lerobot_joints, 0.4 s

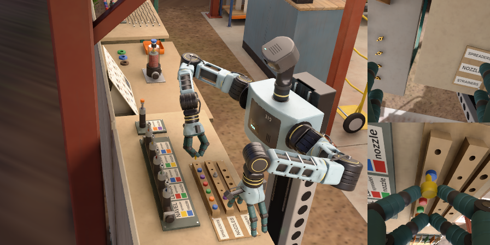R joints 107 66 -105 134 -73 59 65, 352 -99 987, 1 48 -88, -100 3 0, 15, tips 18 -15 131, 19 16 131, -19 8 128, -19 -7 128. L joints 135 65 -117 86 -73 106 -70, 462 400 1127, 0 0 -100, 0 -100 0, 112, tips 19 66 131, 19 -66 131, -19 -66 131, -19 66 131. Torso joints 678. Base. Camera 1113 1166 2076, -40 -74 -54, -89 45 5
{"right_j1.pos": 107.1, "right_j2.pos": 65.6, "right_j3.pos": -104.9, "right_j4.pos": 134.0, "right_j5.pos": -72.6, "right_j6.pos": 59.0, "right_j7.pos": 65.2, "right_grip.pos": 13, "right_thumb_x.pos": 18.1, "right_thumb_y.pos": -15.0, "right_thumb_z.pos": 130.7, "right_index_x.pos": 18.6, "right_index_y.pos": 16.0, "right_index_z.pos": 130.9, "right_middle_x.pos": -18.6, "right_middle_y.pos": 7.5, "right_middle_z.pos": 127.8, "right_ring_x.pos": -18.6, "right_ring_y.pos": -7.3, "right_ring_z.pos": 128.0, "left_j1.pos": 135.0, "left_j2.pos": 64.7, "left_j3.pos": -116.6, "left_j4.pos": 86.5, "left_j5.pos": -72.8, "left_j6.pos": 105.8, "left_j7.pos": -70.1, "left_grip.pos": 100, "left_thumb_x.pos": 18.6, "left_thumb_y.pos": 66.1, "left_thumb_z.pos": 131.0, "left_index_x.pos": 18.6, "left_index_y.pos": -66.1, "left_index_z.pos": 131.0, "left_middle_x.pos": -18.6, "left_middle_y.pos": -66.1, "left_middle_z.pos": 131.0, "left_ring_x.pos": -18.6, "left_ring_y.pos": 66.1, "left_ring_z.pos": 131.0, "t1.pos": 678.4, "forward.pos": 0.0, "left.pos": 0.0, "turn_left.pos": 0.0}

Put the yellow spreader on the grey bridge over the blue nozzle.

{"right_j1.pos": 110.1, "right_j2.pos": 44.6, "right_j3.pos": -99.7, "right_j4.pos": 111.5, "right_j5.pos": -62.7, "right_j6.pos": 62.5, "right_j7.pos": 63.9, "right_grip.pos": 0, "right_thumb_x.pos": 18.6, "right_thumb_y.pos": -1.3, "right_thumb_z.pos": 125.1, "right_index_x.pos": 18.6, "right_index_y.pos": -5.8, "right_index_z.pos": 121.2, "right_middle_x.pos": -18.6, "right_middle_y.pos": -4.1, "right_middle_z.pos": 121.8, "right_ring_x.pos": -18.6, "right_ring_y.pos": 4.6, "right_ring_z.pos": 122.1, "left_j1.pos": 135.0, "left_j2.pos": 64.8, "left_j3.pos": -116.6, "left_j4.pos": 86.6, "left_j5.pos": -72.8, "left_j6.pos": 105.8, "left_j7.pos": -70.1, "left_grip.pos": 100, "left_thumb_x.pos": 18.6, "left_thumb_y.pos": 66.1, "left_thumb_z.pos": 131.0, "left_index_x.pos": 18.6, "left_index_y.pos": -66.1, "left_index_z.pos": 131.0, "left_middle_x.pos": -18.6, "left_middle_y.pos": -66.1, "left_middle_z.pos": 131.0, "left_ring_x.pos": -18.6, "left_ring_y.pos": 66.1, "left_ring_z.pos": 131.0, "t1.pos": 678.6, "forward.pos": 0.0, "left.pos": -0.1, "turn_left.pos": 0.0}
